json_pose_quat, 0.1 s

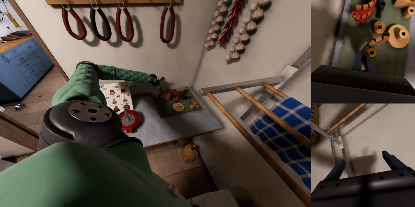R 336 -595 1638, 59 -32 -74, 67 71 23, 110. L 754 616 911, 43 -26 -87, -53 -85 0, 11. Base. Head 46 46. Camera 113 60 1619, 48 50 -72, 72 -70 0
{"right": {"position": [0.336, -0.595, 1.638], "rotation": [0.357, 0.382, 0.852, -0.028], "gripper": 0.110}, "left": {"position": [0.754, 0.616, 0.911], "rotation": [0.070, 0.929, -0.266, 0.250], "gripper": 0.011}, "base": [0.000, 0.000, 0.000], "head": [0.798, 0.800]}

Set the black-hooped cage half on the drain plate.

{"right": {"position": [0.335, -0.595, 1.638]}, "left": {"position": [0.716, 0.622, 0.930], "rotation": [0.071, 0.928, -0.266, 0.250], "gripper": 0.000}}
